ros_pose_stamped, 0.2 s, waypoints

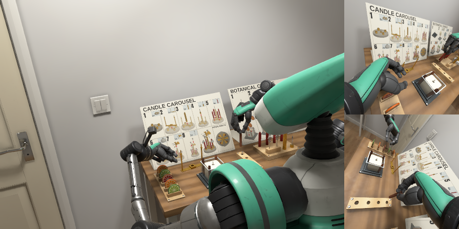R 631 -149 1014, 1 6 -100, 42 91 6, 2, tips 15 38 125, 24 52 125, 6 57 126, -10 40 60, -22 40 54. L 599 185 977, -14 -76 -64, -98 19 0, 16, tips 15 -31 124, 24 -62 125, 6 -62 125, -10 -40 66, -21 -39 60. Base. Camera -393 475 1561, 89 -27 -35, -32 -94 -9
right_pose: {position: {x: 0.6309, y: -0.1488, z: 1.0142}, orientation: {x: 0.215, y: 0.976, z: 0.029, w: 0.000}}
right_gripper: {position: 0.0016}
right_thumb: {thumb_x: 0.0147, thumb_y: 0.0381, thumb_z: 0.1249}
right_index: {index_x: 0.0237, index_y: 0.0521, index_z: 0.1255}
right_middle: {middle_x: 0.0065, middle_y: 0.0571, middle_z: 0.1256}
right_ring: {ring_x: -0.0099, ring_y: 0.0402, ring_z: 0.0603}
right_little: {little_x: -0.0215, little_y: 0.0401, little_z: 0.0544}
left_pose: {position: {x: 0.5990, y: 0.1851, z: 0.9775}, orientation: {x: 0.577, y: -0.698, z: 0.271, w: 0.327}}
left_gripper: {position: 0.0158}
left_thumb: {thumb_x: 0.0154, thumb_y: -0.0313, thumb_z: 0.1239}
left_index: {index_x: 0.0240, index_y: -0.0623, index_z: 0.1254}
left_middle: {middle_x: 0.0062, middle_y: -0.0620, middle_z: 0.1251}
left_ring: {ring_x: -0.0100, ring_y: -0.0403, ring_z: 0.0659}
left_little: {little_x: -0.0214, little_y: -0.0392, little_z: 0.0599}
base: {forward: 0.0000, left: 0.0000, turn_left: 0.000}

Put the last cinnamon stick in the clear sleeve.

right_pose: {position: {x: 0.6035, y: -0.1109, z: 1.0337}, orientation: {x: 0.214, y: 0.976, z: 0.029, w: -0.001}}
right_gripper: {position: 0.0000}
right_thumb: {thumb_x: 0.0160, thumb_y: 0.0456, thumb_z: 0.1226}
right_index: {index_x: 0.0229, index_y: 0.0490, index_z: 0.1244}
right_middle: {middle_x: 0.0062, middle_y: 0.0525, middle_z: 0.1238}
right_ring: {ring_x: -0.0099, ring_y: 0.0411, ring_z: 0.0591}
right_little: {little_x: -0.0214, little_y: 0.0408, little_z: 0.0533}
left_pose: {position: {x: 0.5989, y: 0.1853, z: 0.9774}, orientation: {x: 0.577, y: -0.698, z: 0.271, w: 0.327}}
left_gripper: {position: 0.0160}
left_thumb: {thumb_x: 0.0155, thumb_y: -0.0312, thumb_z: 0.1239}
left_index: {index_x: 0.0241, index_y: -0.0624, index_z: 0.1251}
left_middle: {middle_x: 0.0060, middle_y: -0.0621, middle_z: 0.1252}
left_ring: {ring_x: -0.0100, ring_y: -0.0403, ring_z: 0.0660}
left_little: {little_x: -0.0211, little_y: -0.0392, little_z: 0.0600}
base: {forward: 0.0001, left: 0.0001, turn_left: 0.000}
